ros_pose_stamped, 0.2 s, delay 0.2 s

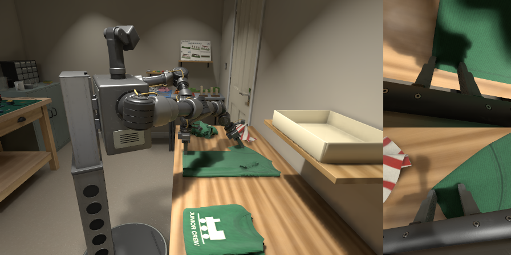R 751 -20 20, 54 -20 -81, -35 -94 0, 40. L 393 43 18, -1 0 -100, -40 -91 0, 40. Base. Camera -87 -955 566, 43 83 -34, 89 -45 2
right_pose: {position: {x: 0.7508, y: -0.0205, z: 0.0202}, orientation: {x: 0.937, y: -0.168, z: 0.300, w: 0.054}}
right_gripper: {position: 0.0401}
left_pose: {position: {x: 0.3928, y: 0.0434, z: 0.0182}, orientation: {x: -0.978, y: 0.207, z: 0.004, w: 0.000}}
left_gripper: {position: 0.0402}
base: {forward: 0.0000, left: 0.0000, turn_left: 0.000}

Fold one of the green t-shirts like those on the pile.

right_pose: {position: {x: 0.7521, y: -0.0248, z: 0.0184}, orientation: {x: 0.939, y: -0.150, z: 0.306, w: 0.050}}
left_pose: {position: {x: 0.3924, y: 0.0426, z: 0.0160}, orientation: {x: -0.977, y: 0.211, z: -0.001, w: -0.001}}
